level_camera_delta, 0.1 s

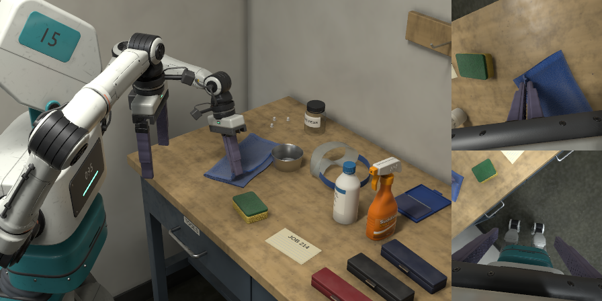R -176 797 1272, 0 100 0, -17 0 -99, 128. L 7 1067 1615, 19 94 -28, -53 34 78, 4. Camera 1981, -1 53 85, 100 2 0

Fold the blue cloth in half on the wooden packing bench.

R500500500 L500500500500500500524
